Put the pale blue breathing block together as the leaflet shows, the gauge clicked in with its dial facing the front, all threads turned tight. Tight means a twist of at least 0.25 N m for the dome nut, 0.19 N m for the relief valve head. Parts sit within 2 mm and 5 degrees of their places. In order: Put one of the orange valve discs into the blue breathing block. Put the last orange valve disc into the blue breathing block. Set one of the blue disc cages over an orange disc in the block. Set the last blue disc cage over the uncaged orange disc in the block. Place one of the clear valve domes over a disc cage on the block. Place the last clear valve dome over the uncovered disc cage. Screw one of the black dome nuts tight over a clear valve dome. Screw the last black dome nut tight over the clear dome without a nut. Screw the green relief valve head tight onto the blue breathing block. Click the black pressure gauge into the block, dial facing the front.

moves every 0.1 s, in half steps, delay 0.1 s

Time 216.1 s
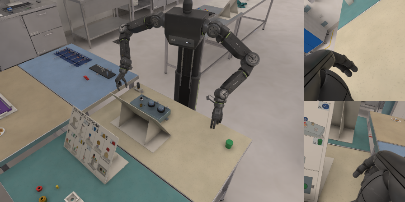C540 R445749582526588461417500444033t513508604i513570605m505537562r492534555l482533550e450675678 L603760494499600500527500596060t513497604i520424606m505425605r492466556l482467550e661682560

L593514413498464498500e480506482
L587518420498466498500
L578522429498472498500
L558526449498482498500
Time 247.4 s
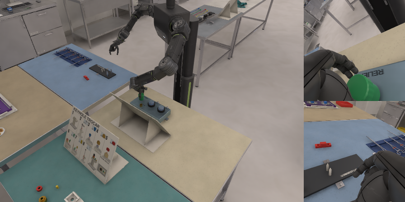C540 R415734692496588453400500508033t513508604i513570605m505537562r492534555l482533550e478662767 L481764580500600499489499401053t513494605i520429605m505428605r492466552l482466548e530676537

L500498500502388502500t500499500r500500502l500500501
L502498502502406504500l501501502
L502496504502422504500
L503496508504430504500e550520501
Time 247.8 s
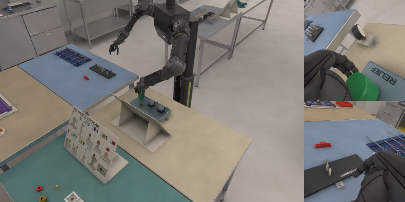C540 R415734692496588453400500508033t513508604i513570605m505537562r492534555l482533550e478662767 L481765579501600498555498416052t513493605i520429605m505428605r492466555l482467549e540672533

L503496508504424502500
L502498504502414502500
L502498496498400502500
L501498494496388502500
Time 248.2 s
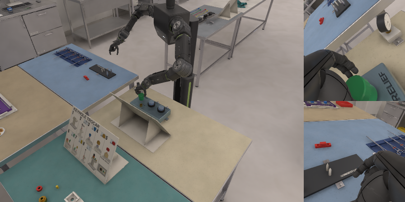C540 R415734692496588453400500508033t513508604i513570605m505537562r492534555l482533550e478662767 L481764581502600501587499450052t513493605i520429605m505428605r492466555l482467550e552679535

L499498494496380502500
L499498494496376502500
L500498496498376502500
L502500498498376502500
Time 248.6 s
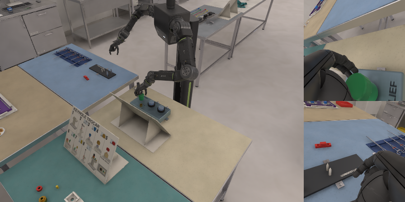C540 R415734692496588454400500508033t513508604i513570605m505537562r492534555l482533550e478662767 L480764580501600501598499518052t513493605i520429605m505428605r492466555l482467550e563694546

L504500500498396500500
L506500501498436500500
hold
L504502500498492498500
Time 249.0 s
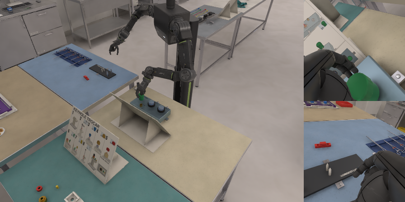C540 R415734692496588453400500508033t513508604i513570605m505537562r492534555l482533550e478662767 L480764580499600501568500573052t513493605i520429605m505428605r492466555l482467550e563707561

hold
hold
hold
Lt500495500i500505500m500505500
L502498500500502500500
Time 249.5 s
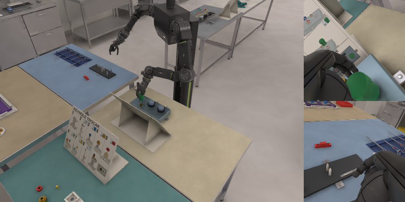C540 R415734692496588453400500508033t513508604i513570605m505537562r492534555l482533550e478662767 L480764580500600500566500575052t513493605i520429605m505428605r492466555l482467550e563708562

Li500505500m500505500
Lt500496500i500499500m501500500
L504500500500502500500t500496500i500499500
L504498502500504500500t500496500
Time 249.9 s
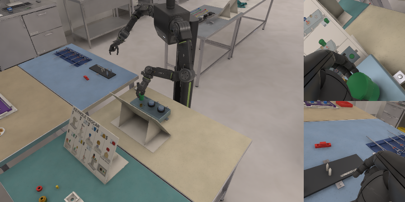C540 R415734692496588454400500508033t513508604i513570605m505537562r492534555l482533550e478662767 L480764579500600500566500575044t513488605i520432605m505432606r492466555l482467550e563708562

L502498500500510500500t500499500
L502500500500522502500t500494499i500505500m500505499l500500499
L502500500500558502500t500486497i499509499m499510498r500500498l500500498
L502500500500598500500t501479495i499511499m499513497
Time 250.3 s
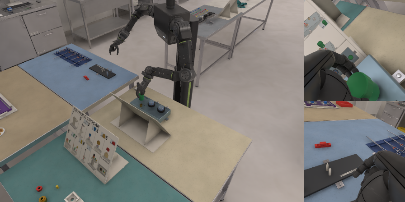C540 R415734692496588453400500508033t513508604i513570605m505537562r492534555l482533550e478662767 L480764580500600500571500571042t513486605i520431605m506431606r492466555l482467550e563707560

L502500500500624500500m500512497r500500498l501500498e501408403
L504500500502632500500t501478495i500511499m501513497r500500498l501500498
L504500500502634500500r500500498
L504498502504630500500r500500498l500500498
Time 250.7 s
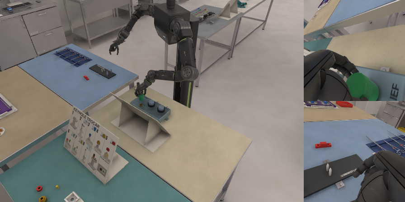C540 R415734692496588454400500508033t513508604i513570605m505537562r492534555l482533550e478662767 L480765580501600499599500510039t512485604i519434605m505433605r492466553l483467547e564694546

L502498500504612500500
L502498498504590502500t506478495i499509499r500500498l500500498
L502498498502578500500
L502498496498576500500m500512497r500500498l500499498
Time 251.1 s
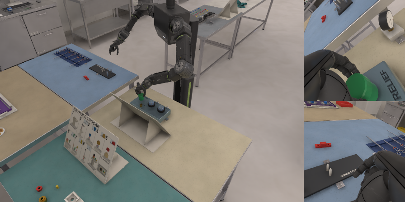C540 R415734692496589454400500508033t513508604i513570605m505537562r492534555l482533550e478662767 L481765580500600500581500442039t510486604i520435605m505433605r492466550l482467545e551678534

L500498498498584500500
L500498502502594500500e453512512
L502498502504608500500t501478494i499510498r499499499l500499499
L502498502504620500500
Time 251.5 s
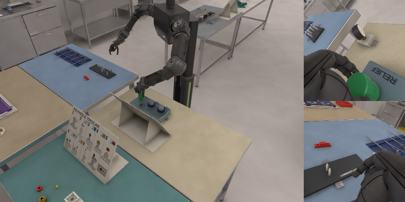C540 R415734692496588453400500508033t513508604i513570605m505537562r492534555l482533550e478662767 L480765579500600498542498409039t514485605i520434606m505433605r492466549l482466544e540673534

L502498504502630500500e411518536
L502498504500632500500
L502498504498634498500t500478495m500511498r500499499l500499500e396502550
L502498504498632498500e388482552
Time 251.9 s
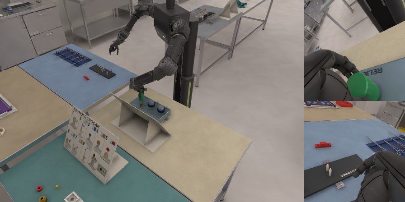C540 R415734692496589454400500508033t513508604i513570605m505537562r492534555l482533550e478662767 L480765579499600500467500406039t514486604i520435605m505434605r491466548l482466543e526677539

L502498504498602498500e406476545
L502498502498556498500
hold
Lt499476494i499508499m500509497r500499500
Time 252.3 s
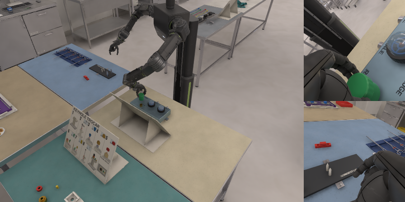C540 R415734692496588454400500508033t513508604i513570605m505537562r492534555l482533550e478662767 L480765579500600500417500444039t515486605i520435605m505435605r491465547l482465543e511674546

hold
L502498502500500500500t499475493m500510497
Lt500464487i499515497m500516495
Lt501462485i499517496m500518494e510514501
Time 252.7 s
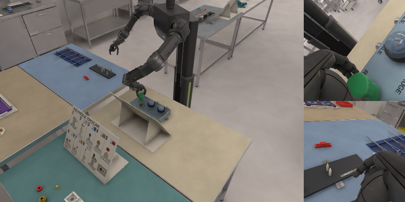C540 R415734692496588454400500508033t513508604i513570605m505537562r492534555l482533550e478662767 L480765579500600500416500446039t514486605i520435605m505434605r491464547l482465543e510673547

L504498504t501464487e516522501
Lt500483496i499508499m500508498e516520501
Lt500501500i499499500m499500500
L504498504500498500500t500501500i499498500m500499500
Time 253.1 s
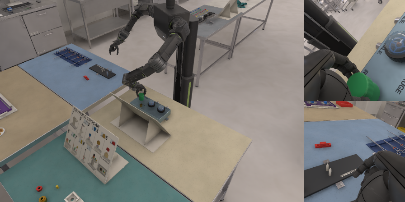C540 R415734692496588454400500508033t513508604i513570605m505537562r492534555l482533550e478662767 L480765579500600500416500446038t514486605i521435605m505434605r491464547l482465543e512676547

L504498504500496500500t500501500i499497500m500498500
L504500502500468500500t500501500i500497500m500497500
L504500502500428500500t499502500i500496500m500496500
L504500500500396502500t499505500i500496500m500495500r500502502l501502502
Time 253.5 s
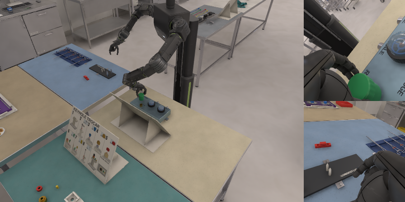C540 R415734692496588453400500508033t513508604i513570605m505537562r492534555l482533550e478662767 L480764580500600500419500441045t515490605i520432605m505432605r491464547l482465543e514677546

L504500498500382502500t499504500m500497500r500502503l500501502e580496457
L504498496500378502500i500499500m500499500r500501506l500502504
L502498498500378500500t499500500r500501505l500501503
L502498500502378502500t499499500e579484467
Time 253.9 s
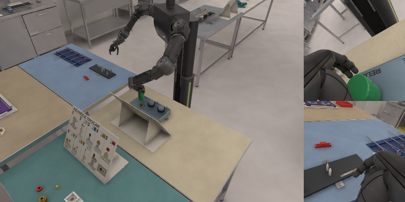C540 R415734692496588453400500508033t513508604i513570605m505537562r492534555l482533550e478662767 L480765580500600499474499404054t513495605i520428605m505428605r492466551l482466545e527676539

L502498500500378502500r500500502l500500501
L502498498500390502500t500499500l500500501
L502498500502410502500r500500501
L502496504504426504500r500500501l501500501e530494493
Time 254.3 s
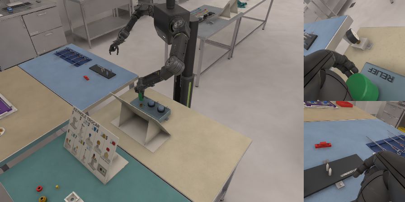C540 R415734692496588453400500508033t513508604i513570605m505537562r492534555l482533550e478662767 L481765579501600498545498411053t512494605i520428605m505428605r492466554l482467548e539673534

L503496508504432504500l501500501
L503496508502424502500l500500501
L502498502500414502500l500500501
L502498496498400502500l500500501
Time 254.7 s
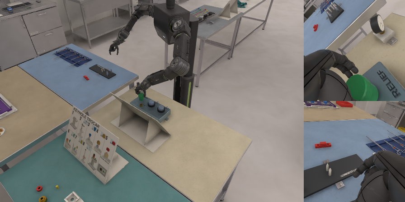C540 R415734692496588453400500508033t513508604i513570605m505537562r492534555l482533550e478662767 L481765580502600501580499440053t512494605i520428605m505428605r492466555l482467549e548675534

L499498494496388502500e584592563
L499498494496380502500
L499498494496376502500
L502500496496376502500
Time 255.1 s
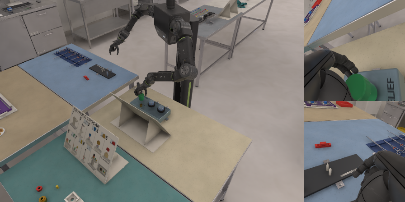C540 R415734692496588453400500508033t513508604i513570605m505537562r492534555l482533550e478662767 L481765580502600501600498501053t513494605i520428605m505428605r492466555l482467550e562691543

L502500498496376502500e497590599
L504500500498400500500
L504498502498440500500
hold
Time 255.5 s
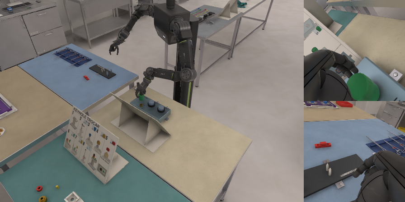C540 R415734692496588454400500508033t513508604i513570605m505537562r492534555l482533550e478662767 L480764579500600501574500568053t513494605i520428605m505428605r492466555l482467550e564706559

L504500500
hold
hold
Lt500496500i500505500m500505500
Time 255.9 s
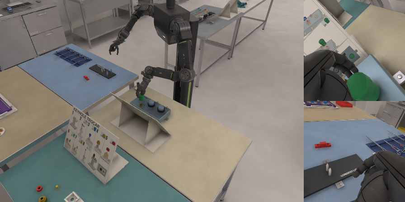C540 R415734692496588453400500508033t513508604i513570605m505537562r492534555l482533550e478662767 L480764580500600500566500575053t513494605i520428605m505428605r492466555l482467550e563708562

L502500500
Lt500496500i500505500m500505500
L502500500500502500500t500496500i501500500m500500499
Lt500496500i500499500m500499500
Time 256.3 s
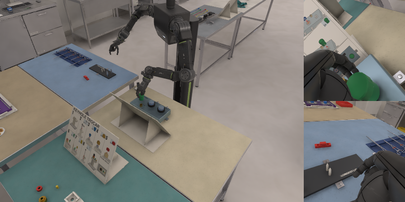C540 R415734692496588453400500508033t513508604i513570605m505537562r492534555l482533550e478662767 L480764579500600500566500575045t513490605i520432605m505432605r492466555l482467550e563708562

L504500500500504500500t500496500
L504498500500510500500t500496500
L502498500500522500500t500499500i500501500m500501500
L502500500500558500500t500492499i500505500m500505499r500500499l500500499
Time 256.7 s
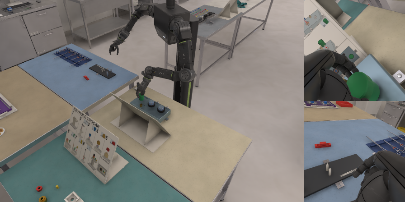C540 R415734692496588453400500508033t513508604i513570605m505537562r492534555l482533550e478662767 L480764580500600500568500573043t513486605i520431605m505431605r492466555l482467550e563708561

L502500500500598500500t501484497i499510499m500509498r500500497l500500498
L504500498500624500500t501479495i499512499m500511498l501500498e501408401
L504500500502632500500i499510499l501499498
L504500500504634500500t502478494i499511498m500512497r500500498l501499498
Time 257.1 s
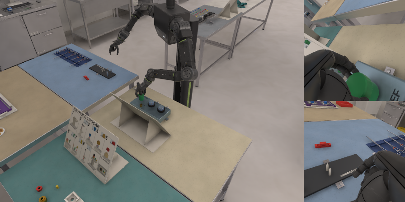C540 R415734692496588453400500508033t513508604i513570605m505537562r492534555l482533550e478662767 L480765580501600499595500531039t513485605i520433605m505432605r492466553l482467548e565698550

L502498500504630500500r500500498
L502498498504610502500r500500498l500500498
L502498498502590502500m501511498r500500498l500500498
L502498498502576500500
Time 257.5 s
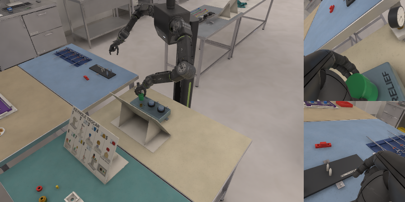C540 R415734692496589454400500508033t513508604i513570605m505537562r492534555l482533550e478663767 L481765580501600499588499453039t511485604i519435605m504433605r492466551l482466546e554681536

L500498496500574500500r500500498l500500498
L500498498500584500500
L500498500500596500500
L500498502502610500500t500478495i499511499r500499499l500499499
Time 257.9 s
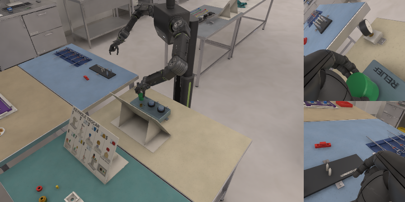C540 R415734692496588453400500508033t513508604i513570605m505537562r492534555l482533550e478662767 L481765579500600499556499417039t514485604i520434605m504433605r492466549l482466544e542673533

L500498502502622500500
L500498504502630498500e411520536
L500498504500634498500e395506542
L500498504500634498500r500499499e390496548
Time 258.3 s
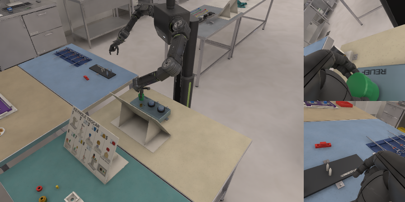C540 R415734692496589454400500508033t513508604i513570605m505537562r492534555l482533550e478662767 L480765579499600500487500401039t513485604i520434605m504434605r492465548l482465543e531677538

L501498506500632498500e384478553
L502498504498602498500e406476545
L502498502498556498500
Lt498476494i499509499m501508498r499499500
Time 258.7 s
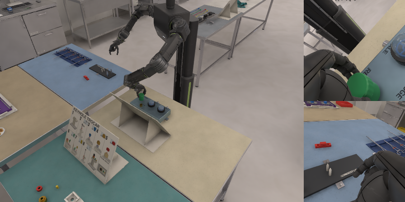C540 R415734692496589454400500508033t513508604i513570605m505537562r492534555l482533550e478662767 L480765579499600501421500439039t515486605i520435605m505435605r492465547l482465543e513674546

hold
hold
L504498504t498475493i498510498m500510497
Lt501465487i498516496m500516495
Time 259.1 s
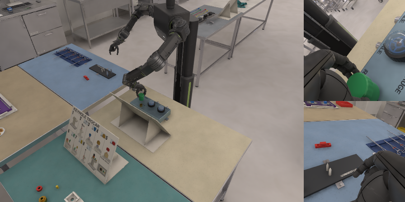C540 R415734692496588454400500508033t513508604i513570605m505537562r492534555l482533550e478662767 L480765579500600500416500446039t514486605i521435605m505434605r491464547l482465543e510673547

Lt502462485i498518496m500517495e508514501
Lt501464487e514522501
Lt500483497i499508499m500508499
Lt500501500i499500500m499500500
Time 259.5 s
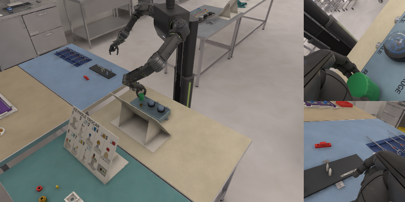C540 R415734692496588454400500508033t513508604i513570605m505537562r492534555l482533550e478662767 L480765579500600500416500446038t513485605i521435605m505434605r491464547l482465543e512675547

Lt500501500i499498500m500499500
L504498504500498500500t500501500i499498500m500498500
L504500504500468500500t499500500i500497500m500497500
L504500502500428500500t499502500i500496500m500495500
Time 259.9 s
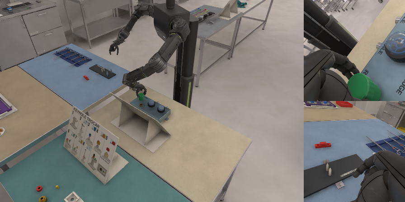C540 R415734692496588453400500508033t513508604i513570605m505537562r492534555l482533550e478662767 L480765579500600500416500445043t514489605i520433605m505433605r491464547l482465543e512676547

L504500500500396500500t499505499i500496500m500495500r500502502l500500502
L504498498500382500500t500504499i500497500m500498500r500501503l500501502
L504498498500378500500r500501506l501502505e587494460
L504498498500378502500t499500500r500501504l500501503
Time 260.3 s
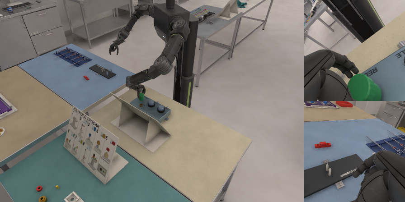C540 R415734692496588453400500508033t513508604i513570605m505537562r492534555l482533550e478662767 L480765580500600499456499410052t513494604i520429605m505428605r491465549l482466544e523677541

L502498500502378502500t500499500r500500503
L502500500500378502500r500500502l500500501e568478472
L504500498500392502500
L502498500502412504500r500500502l501500501
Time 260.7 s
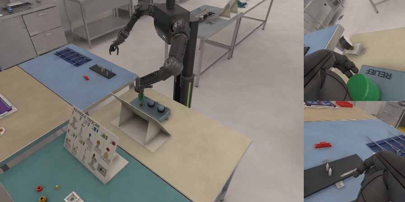C540 R415734692496588453400500508033t513508604i513570605m505537562r492534555l482533550e478662767 L480765579501600498530498405053t513494604i520428605m505428605r491466553l481467547e537674535

L502496504504426504500l501500501e529492491
L503496508504432502500l500500501
L505498508502426502500l500500501
L502498502500414502500r500501500l500500501
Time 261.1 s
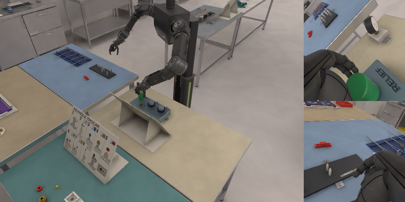C540 R415734692496588453400500508033t513508604i513570605m505537562r492534555l482533550e478662767 L480765580501600500573499431052t513494604i520428605m505428605r491466555l482467549e544673533

L502498496498400502500e599590551
L499498494498388502500
L501498494498380502500
L501500494496376502500
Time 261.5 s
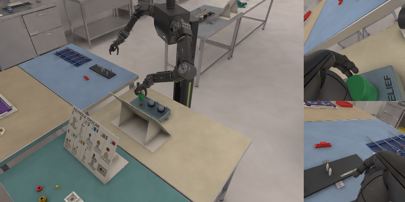C540 R415734692496588453400500508033t513508604i513570605m505537562r492534555l482533550e478662767 L481765580501600501598499482052t513494604i520428605m505428605r491467555l482467550e560687540

L502500496496374502500
L502500498496374500500e495590601
L504500500498398500500
L506500501498440500500
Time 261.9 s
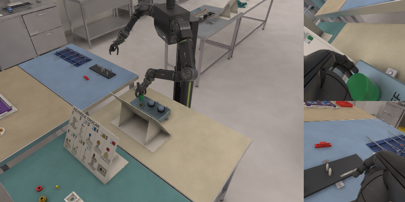C540 R415734692496588454400500508033t513508604i513570605m505537562r492534555l482533550e478662767 L480765579500600501583500555052t513494604i520428605m505428605r491467555l482467550e565703556

hold
L504500500498494498500
hold
hold
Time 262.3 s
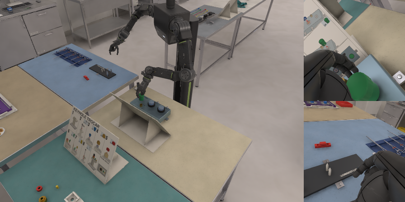C540 R415734692496588453400500508033t513508604i513570605m505537562r492534555l482533550e478662767 L480765580500600500566500575052t513494604i520428605m505428605r491467555l482467550e563708562

hold
Lt500494500i500505500m500505500
L502500500500502500500
Lt500494500i500505500m500505500
Lt500495500i499500500m501500500
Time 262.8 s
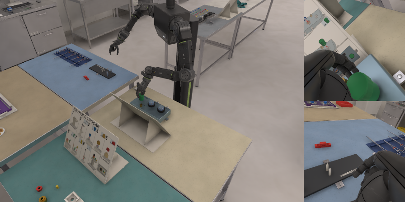C540 R415734692496588453400500508033t513508604i513570605m505537562r492534555l482533550e478662767 L480765580500600500566500575045t513490604i520432605m505431605r491467555l482467550e563708562

L504500500500502500500i500499500m500499500
L504500500500504500500t500500501i500501500m500501500
L504500500500516500500t500493500i500506500m500506499r500500499
L502500500500536500500t501485497i499511499m500511498r500500498l500500498
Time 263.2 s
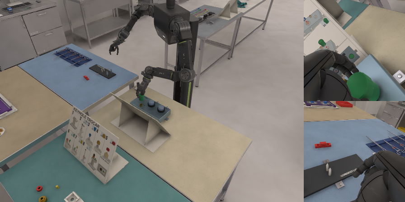C540 R415734692496588453400500508033t513508604i513570605m505537562r492534555l482533550e478662767 L480765580500600500567500574043t513487604i520431605m505431605r491467555l482467550e563708562

L502500500500572500500t501479495i499512498m500512497r500500497l501500498
L502500500502604500500e508424413
L504498500502624500500t501479495i499512498m500512497r500500498l501499498
L504500500502632500500t502478495r500500498
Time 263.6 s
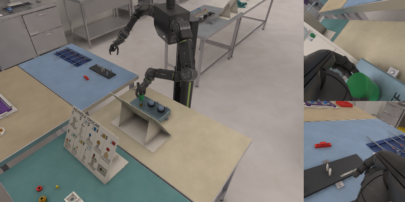C540 R415734692496588453400500508033t513508604i513570605m505537562r492534555l482533550e478662767 L480765580500600499590500543039t512485604i520434605m505433605r491467553l482467548e565701553

L504500502502630500500r500500498l500500498
L504498502504624500500t504478495r500500498l500500498
L502498500504606500500
L502498498502588502500t507478495r500499498l500500498e400416459
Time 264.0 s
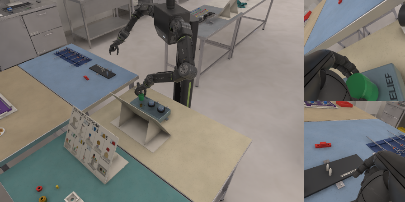C540 R415734692496589454400500508033t513508604i513570605m505537562r492534555l482533550e478662767 L481765580501600499593499464039t509485604i520435605m505433605r492467550l482466545e557684538

L502498498500576500500
L502498498498576500500e435470494
L502498498500594498500
L502498502502616498500t501478495r500499499l500499499
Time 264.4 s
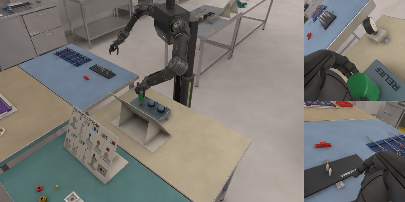C540 R415734692496588454400500508033t513508604i513570605m505537562r492534555l482533550e478662767 L480765579500600498563499422039t514485605i520434605m505434605r492466549l482466544e542672533

L502498504504630500500
L502498504504624500500
L502498504502584500500
Lt498478494m500510498r500499499
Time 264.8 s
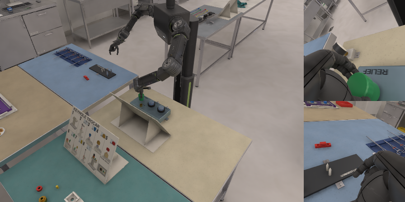C540 R415734692496589454400500508033t513508604i513570605m505537562r492534555l482533550e478662767 L480765579499600500494500400039t516486605i519434605m505435605r492465548l482465543e532677537

Lt495478494m501509498
Lt492478494m501508498
hold
L506498499500512498500
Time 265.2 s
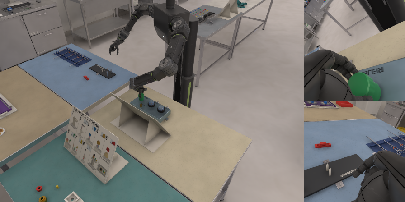C540 R415734692496588453400500508033t513508604i513570605m505537562r492534555l482533550e478662767 L480765579499600500478500403038t518486605i519434605m504436605r492464547l482465543e529678539

L504498502500548498500t492477494e459502518
L504498502500578500500
L504498502500568500500
Lt490477494i500510499
